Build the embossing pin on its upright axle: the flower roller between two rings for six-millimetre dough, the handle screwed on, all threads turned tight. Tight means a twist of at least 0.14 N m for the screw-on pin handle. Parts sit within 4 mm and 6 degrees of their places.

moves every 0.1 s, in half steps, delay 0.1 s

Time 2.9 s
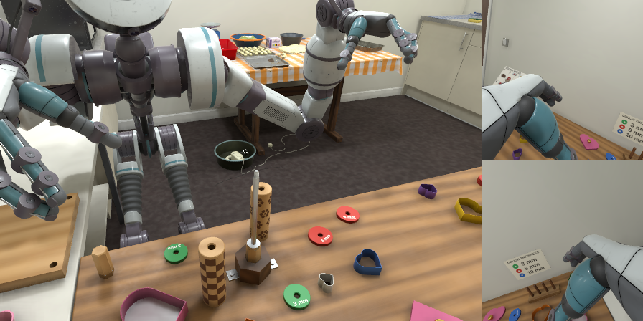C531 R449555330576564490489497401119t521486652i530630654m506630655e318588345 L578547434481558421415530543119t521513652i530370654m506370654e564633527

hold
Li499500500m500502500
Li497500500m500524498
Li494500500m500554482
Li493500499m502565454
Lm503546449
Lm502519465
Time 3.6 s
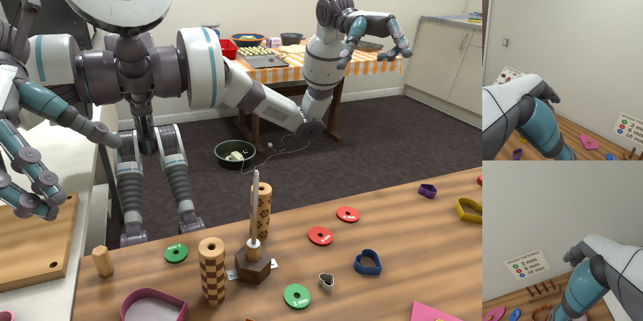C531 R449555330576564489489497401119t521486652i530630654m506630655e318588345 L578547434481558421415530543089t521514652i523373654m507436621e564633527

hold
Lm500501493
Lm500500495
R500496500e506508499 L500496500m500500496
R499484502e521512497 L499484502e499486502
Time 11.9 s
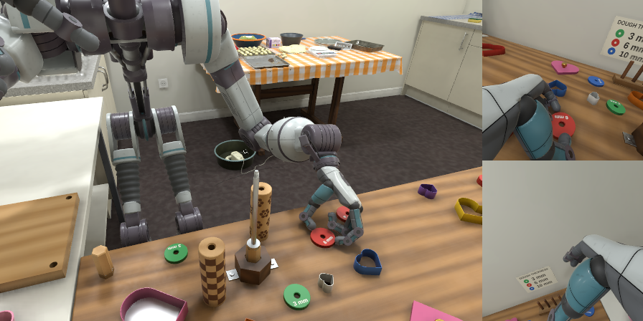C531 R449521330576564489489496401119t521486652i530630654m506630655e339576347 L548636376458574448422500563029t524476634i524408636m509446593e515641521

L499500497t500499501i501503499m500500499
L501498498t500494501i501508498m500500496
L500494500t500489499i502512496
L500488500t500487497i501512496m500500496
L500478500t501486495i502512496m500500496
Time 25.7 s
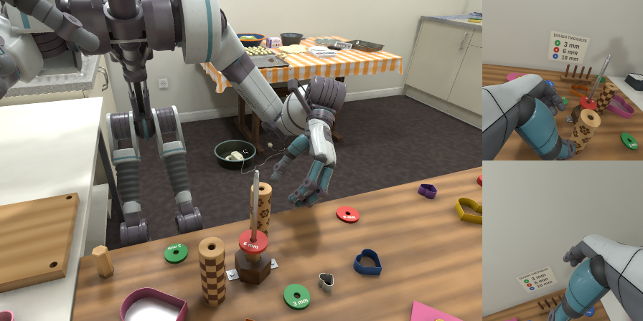C531 R449521330576564489489496401119t521486652i530630654m506630655e339576347 L524606385439574472458500591063t521484653i530400655m506400654e538629520

L451514481t500495500i500503500m500501500
L452510479t500499500i500501500
L459506482m500500501
L474504489t500494500i500505500m500502500
L489502495t500499500i500502500m500501500
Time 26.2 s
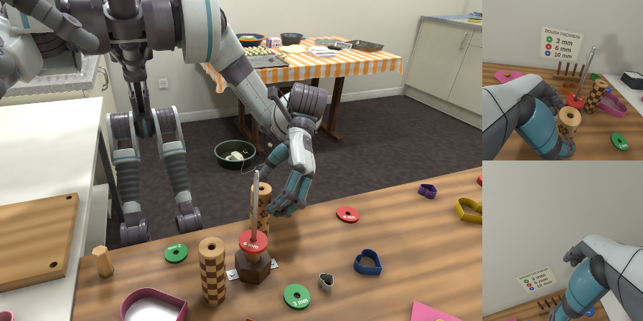C531 R449521330576564489489496401119t521486652i530630654m506630655e339576347 L512609381439574472458500591060t521482653i530402655m506400655e535633516

Lt500498500m500502500
L500500500t500502500m500502500
Lt500501500
Lt500498500i500504500m500503500
Lt500493500i500507500m500506500
Lt500490500i500510500m500509500
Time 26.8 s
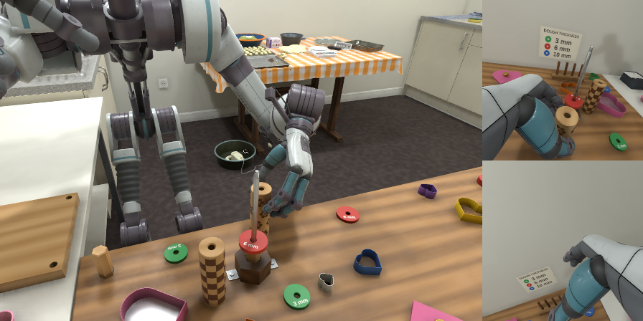C531 R449521330576564489489496401119t521486652i530630654m506630655e339576347 L512609380439574472458500591053t521479653i530406655m506405655e534633515

Lt500489500i500511500m500510500
Lt500499500i500501500m500505500
Lt500503500m500505500
Lt501494498i500507498m500501499
Lt501485497i500511498m500502499
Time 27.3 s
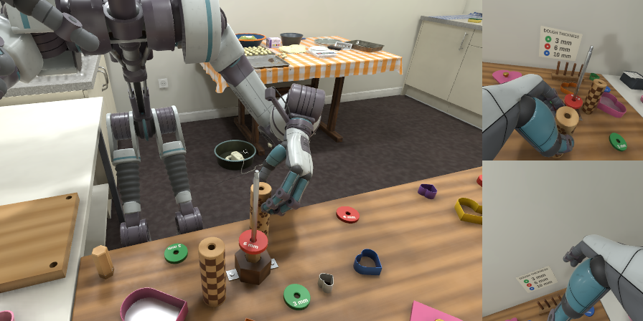C531 R449521330576564489489496401119t521486652i530630654m506630655e339576347 L512609380439574472458500591041t521475653i530412655m506415655e534633515

Lm500502499
hold
L500498500i499510498m500503499
L500494500
L500488500t502486498i499511498
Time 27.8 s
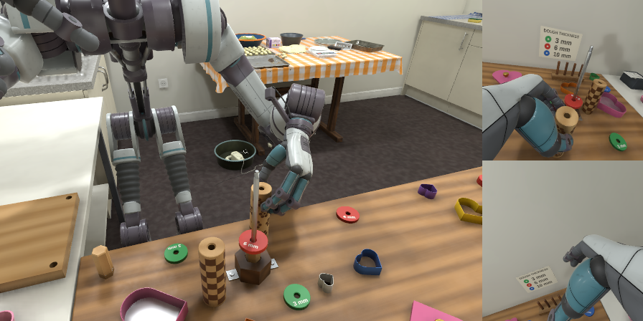C531 R449521330576564489489497401119t521486652i530630654m506630655e339576347 L512609380439574472458500591038t521472653i530413655m506415654e535633515

L500478500e506498487
L500474500e508498484
L500476500t503485497i500512497m500503499
L500484500t503483497i500513497m500504499
L500490500t503482496i500514497
